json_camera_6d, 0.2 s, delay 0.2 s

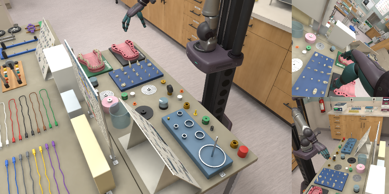R -63 -410 1324, 5 74 67, -95 25 -20, 96, tips 15 -12 123, 21 106 124, 4 106 125, -13 107 122, -28 104 102. Base. Camera 923, -5 -74 -67
{"arm": {"position": [-0.063, -0.410, 1.324], "rotation": [0.312, 0.630, -0.711, -0.949, 0.245, -0.199], "gripper": 0.096, "thumb": [0.015, -0.012, 0.123], "index": [0.021, 0.106, 0.124], "middle": [0.004, 0.106, 0.125], "ring": [-0.013, 0.107, 0.122], "little": [-0.028, 0.104, 0.102]}, "base": [0.000, 0.000, 0.000]}

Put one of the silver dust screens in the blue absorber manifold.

{"arm": {"position": [-0.063, -0.410, 1.324], "rotation": [0.312, 0.631, -0.710, -0.949, 0.244, -0.200], "gripper": 0.096, "thumb": [0.015, -0.012, 0.123], "index": [0.021, 0.106, 0.124], "middle": [0.004, 0.106, 0.125], "ring": [-0.013, 0.107, 0.122], "little": [-0.028, 0.104, 0.102]}, "base": [0.016, -0.025, 0.038]}
